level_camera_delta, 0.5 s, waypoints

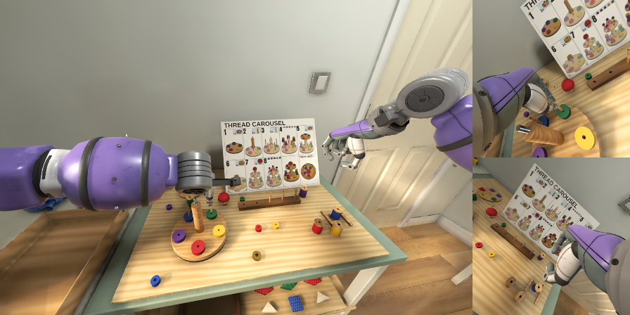R 279 227 377, 0 100 0, -31 0 95, 12, tips 17 28 106, 18 66 108, 6 43 74, -10 40 66. L -83 357 372, 0 100 8, 15 8 -99, 0, tips 15 -40 125, 16 -57 126, 6 -44 70, -10 -40 63. Base. Head -8 29. Camera 459, 0 48 88, 100 0 0

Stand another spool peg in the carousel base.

R499499500500500500501t500500500i499500500m500500500r500500500 L498504500500500500500t501496499i501506498m500500501r500500500 B500500500
